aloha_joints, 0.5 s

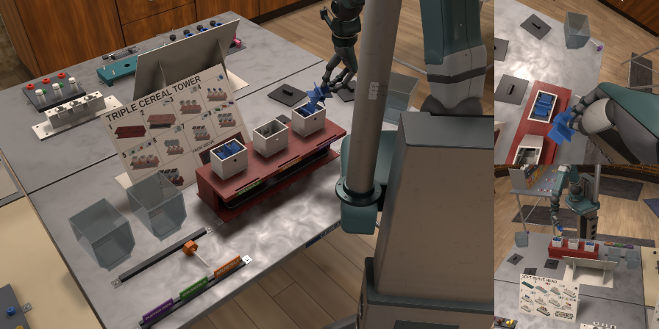R joints -31 14 122 43 103, 414 259 1095, -19 56 -81, 25 -77 -59, 0, tips 15 41 124, 21 54 125, 4 55 125. Torso joints 763. Base. Camera -738 294 1811, 74 13 -66, 14 -99 -4
[-0.539, 0.249, 2.134, 0.749, 1.794, 0.00, 0.015, 0.041, 0.124, 0.021, 0.054, 0.125, 0.004, 0.055, 0.125, 0.763, 0.000, 0.000, 0.000]

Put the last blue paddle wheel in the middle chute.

[-0.808, 0.413, 1.931, 0.803, 1.630, 0.00, 0.017, 0.050, 0.121, 0.021, 0.048, 0.123, 0.005, 0.052, 0.124, 0.763, 0.000, 0.000, 0.000]
